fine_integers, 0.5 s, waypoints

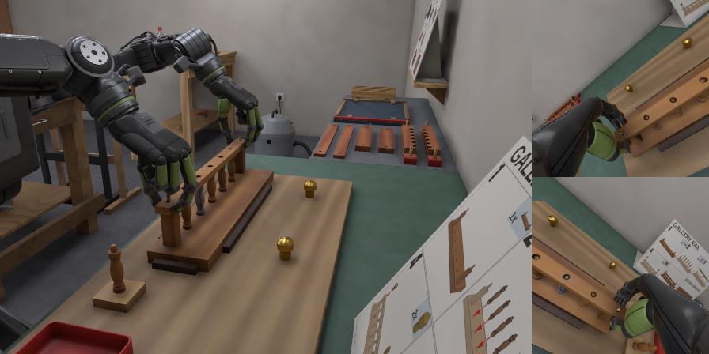R 529 -162 977, 0 0 -100, 99 -12 0, 23, tips 15 27 125, 24 65 126, 6 65 126, -10 40 66, -21 39 60. L 567 175 977, 0 0 -100, -99 11 0, 24, tips 15 -26 125, 24 -65 126, 6 -65 126, -10 -40 66, -21 -39 59. Base. Camera 763 -737 1243, -14 92 -36, 99 15 0
52908,-16161,97666,-23458,-20892,-83,2297,1472,2671,12480,2359,6471,12589,628,6465,12637,-986,4000,6580,-2116,3892,5964,56678,17530,97694,-20901,23408,-53,2385,1539,-2641,12472,2399,-6533,12601,632,-6519,12598,-1013,-3997,6585,-2106,-3933,5943,0,0,0

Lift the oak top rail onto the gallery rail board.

52828,-16138,97640,-23455,-20894,-70,560,1697,4968,11734,2241,5283,12222,559,5279,12052,-982,4052,6122,-2031,3999,5521,56571,17531,97683,-20898,23415,-43,600,1728,-4866,11750,2159,-5075,12180,535,-5294,12044,-1011,-3996,6081,-2009,-3934,5612,-3,5,1
